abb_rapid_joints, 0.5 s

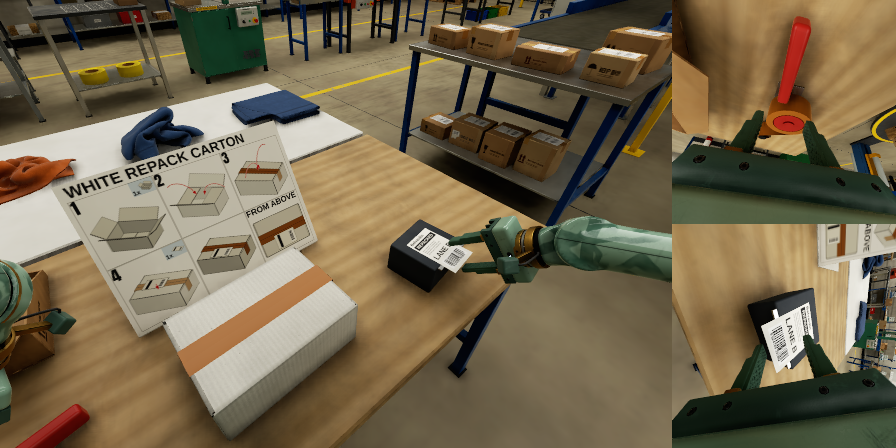R joints 64 77 -84 98 108 -21 65, 532 -378 95, 63 41 -66, 54 37 75, 52. L joints 81 59 -90 111 131 -142 -127, 378 373 121, -28 41 -87, -82 -57 0, 56. Torso joints 329. Base. Head -14 41. Camera 151 -21 574, 73 -18 -66, -24 -97 0
T_ROB_R: MoveAbsJ [64.1,76.8,-83.7,97.8,108.2,-21.4,64.9], vmax, fine, tool0;
T_ROB_R: g_MoveTo 52.2;
T_ROB_L: MoveAbsJ [81.1,59.4,-89.9,110.9,131.2,-141.9,-127.5], vmax, fine, tool0;
T_ROB_L: g_MoveTo 55.9;
Set_torso [329.3];
Set_base [0.0,0.0,0.0];
Set_head [-14.0,41.0];

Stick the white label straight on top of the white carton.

T_ROB_R: MoveAbsJ [64.0,76.9,-83.7,97.9,107.7,-20.9,64.9], vmax, fine, tool0;
T_ROB_R: g_MoveTo 5.6;
T_ROB_L: MoveAbsJ [81.1,59.3,-90.0,110.8,131.3,-142.0,-127.4], vmax, fine, tool0;
